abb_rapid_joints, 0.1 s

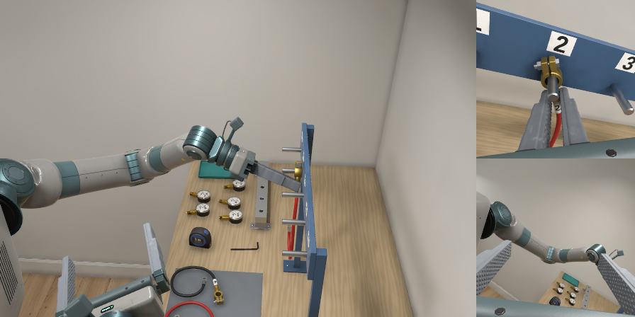R joints 58 27 -5 126 -55 76 -22, 391 -84 630, -24 97 -7, 93 25 28, 128. L joints 48 49 -24 117 -137 65 55, 751 318 448, 91 -24 -34, -8 -90 42, 13. Torso joints 752. Base. Camera 584 -683 1223, 2 82 -57, 100 -2 0
T_ROB_R: MoveAbsJ [57.6,27.4,-4.8,125.8,-55.3,75.7,-22.5], vmax, fine, tool0;
T_ROB_R: g_MoveTo 128.0;
T_ROB_L: MoveAbsJ [48.0,49.3,-24.0,116.7,-137.0,65.3,54.6], vmax, fine, tool0;
T_ROB_L: g_MoveTo 13.0;
Set_torso [751.5];
Set_base [0.0,0.0,0.0];

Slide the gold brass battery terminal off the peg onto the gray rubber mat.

T_ROB_L: MoveAbsJ [47.9,49.3,-24.0,116.8,-137.1,65.2,54.6], vmax, fine, tool0;
T_ROB_L: g_MoveTo 0.0;
Set_base [-0.2,-0.1,0.0];
